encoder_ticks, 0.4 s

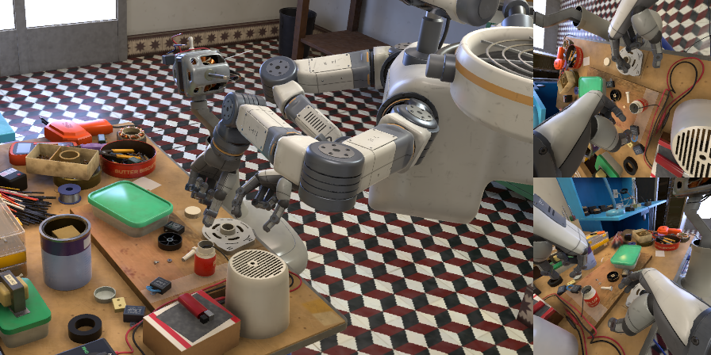R joints 79 -3 -116 128 -164 107 -5, 317 119 104, 34 62 -71, 90 -44 4, 59, tips 15 10 124, 24 83 125, 6 83 125, -10 40 66, -21 39 59. L joints 106 69 -104 126 83 -71 -21, 383 229 154, 16 48 -86, -32 85 42, 9, tips 16 -29 123, 16 -62 124, 6 -43 73, -10 -40 65, -21 -39 59. Torso joints 362. Camera 151 1304 826, 11 -88 -47, -98 -17 9
2947,2014,727,3502,180,3269,1990,59,15,10,124,24,83,125,6,83,125,-10,40,66,-21,39,59,3257,2836,863,3483,2996,1238,1811,9,16,-29,123,16,-62,124,6,-43,73,-10,-40,65,-21,-39,59,362

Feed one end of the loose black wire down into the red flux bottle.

2947,2014,727,3502,180,3269,1990,59,15,10,124,24,83,125,6,83,125,-10,40,66,-21,40,59,3222,2924,868,3529,3064,1298,1568,12,15,-28,124,15,-67,125,6,-43,73,-10,-40,66,-21,-39,60,362
